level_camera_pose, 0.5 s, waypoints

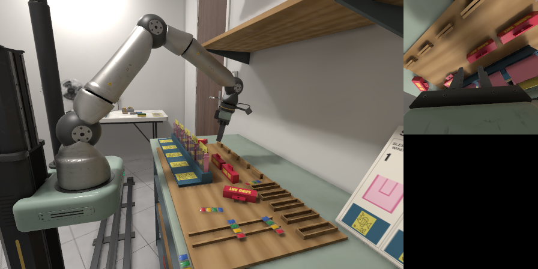R 85 238 859, -20 98 5, -21 0 -98, 33. Base. Camera 364, 1 26 97, 100 -3 0
R521559465480598505479500402033 B500500500

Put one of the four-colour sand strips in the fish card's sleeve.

R550569428470595490532501405033
